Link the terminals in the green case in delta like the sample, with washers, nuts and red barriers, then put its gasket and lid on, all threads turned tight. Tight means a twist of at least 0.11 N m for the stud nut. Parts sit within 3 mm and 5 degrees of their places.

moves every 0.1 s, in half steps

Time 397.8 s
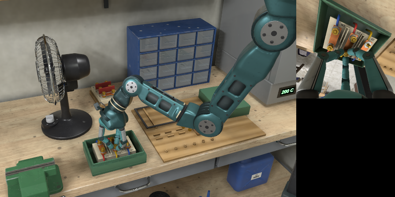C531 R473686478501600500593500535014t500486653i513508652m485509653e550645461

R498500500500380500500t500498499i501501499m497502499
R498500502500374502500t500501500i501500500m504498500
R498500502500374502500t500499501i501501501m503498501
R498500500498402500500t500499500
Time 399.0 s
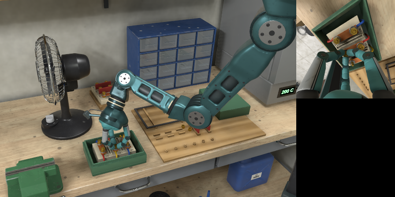C531 R473686478500600500561500579009t500489651i511506650m487507651e543642466

R500498500500526500500
R500500500500574500500
R502500500500610500500t500504498i496498498m506496497
R502498498502622500500t500500499i500500501m501500500
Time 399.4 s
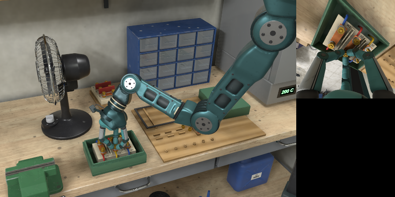C531 R473686478500600500593500536010t500488651i511506650m487508652e548644463

R500498498500572500500t500499500i501500500m499500500
R498500498500478500500t500499500i501501500m499501500
R500502500500406500500t500498500i501501499m498501500
R500502500500378500500t500498500i501501499m498501500
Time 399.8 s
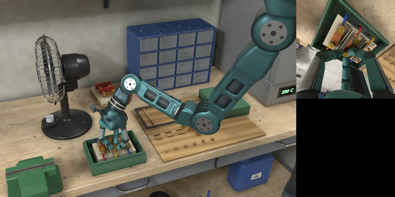C531 R473686478500600500584500554015t500486651i513508651m485509652e548644463

R500500500500374500500t500503501i502501501m503498500
R498498500500374500500t500503501i503502502
R498498500498400502500t500498501
R500498500498448500500t500503498i497498499m504498498
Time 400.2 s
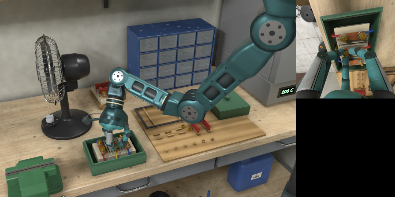C531 R473686478500600500523500597016t500486653i516509652m486508653e538638469

R500500502500512500500t500508495i489494494m511494493
R500502502500572498500t500514493i483490490m517490489
R500500502500612500500t500510495i488493493m515491491
R500498502500624500500t500508496i492495496m512493493
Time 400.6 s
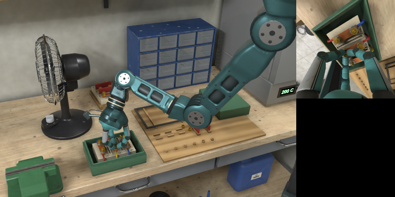C531 R473686478501600500569500573009t500489651i511506650m488507651e543641466

R500498500502624500500t500504498i496498498m506496497
R500500500502626500500t500500499i499500500m500500501
R500500500500572502500t500499500i501500500m499500500
R500500498500478502500t500499500i501501500m499501500
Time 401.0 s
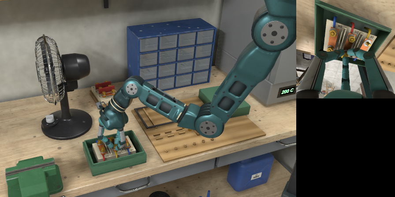C531 R473686478500600500598500518012t500487651i513507651m486508652e550646460

R500500498500406500500t500498500i502501499m498501499
R498500500500378500500t500498500
R498500500498374500500t500498501i503502502m503498501
R500500502498374500500t500498501i504503502m503498501
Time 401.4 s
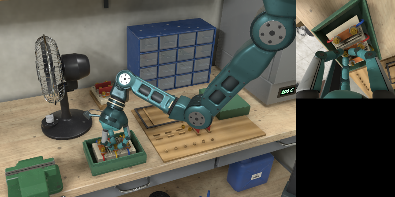C531 R473686478500600500552500585017t500484652i515509651m485508653e543642466

R500498500498400500500t500501500i501500501m502499499
R500498500498448500500t500507497i492495496m508495494
R498500500500512500500t500512494i485491492m515492490
R500500500500572500500t500512494i485491491m516491489
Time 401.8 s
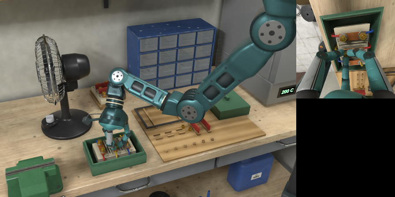C531 R473687478500600500533500594009t500488650i511506649m487507651e537638469

R500500500502610500500t500508496i492496496m513493492
R500498500500624500500t500509495i491495495m514492491
R500498500500626500500t500505498i495497498m507496496
R500500498500626500500t500501500i499500500m500500501
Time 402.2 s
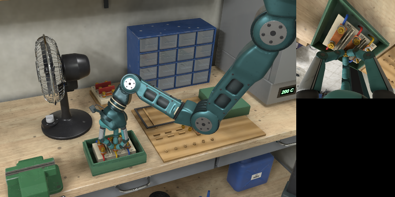C531 R473687478501600500593499536010t500488651i511506649m487507651e548644463

R498498498500572502500t500499500i501500500m499500500
R500500498500478502500t500498500m499501500
R500502500500406500500i500500499
R500502500500378500500
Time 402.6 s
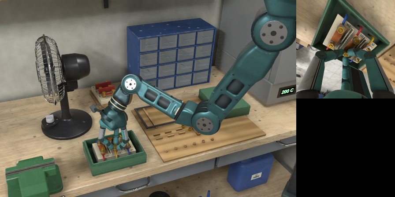C531 R473686478500600500584500554014t500486651i513508650m486508651e548645463

R498500500500374500500t500497502i505503503m502499501
R498500500500374500500t500500501i501500501m503499499
R498498500500400500500t500507497i493496497m510494495
R500498500498448500500t500513493i484491491m516491490
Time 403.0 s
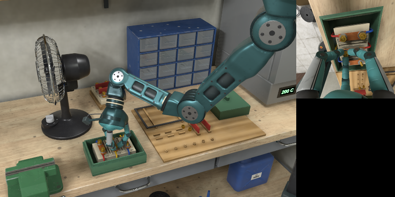C531 R473687478500600500523500597010t500488651i512507650m487507651e538638469

R500498500500512500500t500511494i485492492m517490490
R500498502500572500500i488493493m516491490
R500498502500610500500t500507496i492495495m513492492
R500498500500624500500t500505497i493496496m511493493
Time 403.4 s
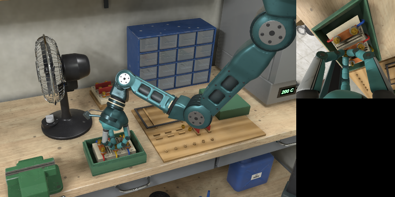C531 R473687478500600500568500573009t500488650i511506649m488507651e543641466

R500498500500626500500t500503499i497498498m506497497
R500498500500626500500t500501500i499500500m501500500
R498498498500572502500t500499500i501500500m499500500
R500498498502478502500m499501500
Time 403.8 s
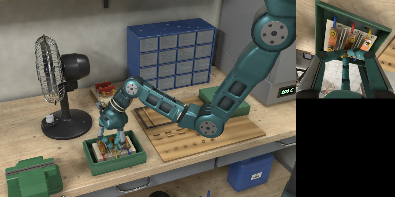C531 R473686478500600500598500518013t500487651i513508650m486508652e550646460

R500500498500406500500t500498499i500500499
R500502500500378498500t500499500
R498502500500374500500t500496502i504502502m503498501
R498500502500374500500m500500501
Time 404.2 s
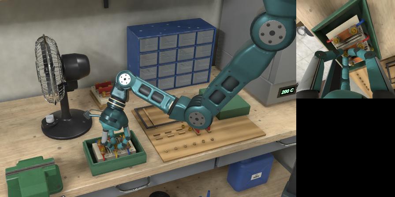C531 R473687478500600501552499585016t500484652i515509651m486508653e543642466

R498498500498400500500t500503499i496498499m507496496
R500498500498448500500t500510495i487493493m514492491
R500500500498512500500t500513493i483490490m518490488
R498500502500572500500t500509495i488493492
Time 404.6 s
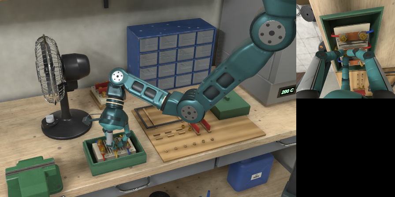C531 R473687478500600500533500595009t500488649i510506649m488507651e538638469

R500498500500610500500t500507497i490495495m514492492
R500498500502624500500t500506498i493496497m513493493
R500498500500626500500t500503499i496498498m506496497
R498498498500626500500t500500499i499500499m500500499
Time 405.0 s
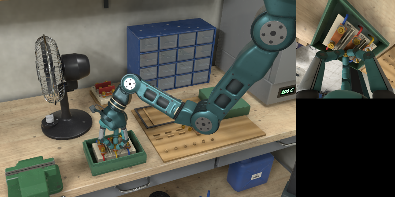C531 R473687478501600500593499536010t500487650i511506650m487507652e548644463

R498498498500598502500t500499499i500500499m499500499
R498498498502552502500i500500499m499500499
Rt500499500
hold
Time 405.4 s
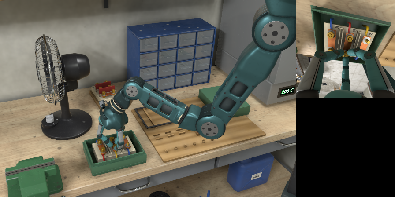C531 R473686478500600500600500503013t500486649i513507649m486508651e551646459

hold
Rm501499500
Ri498499499
R502504498
R504504499
hold
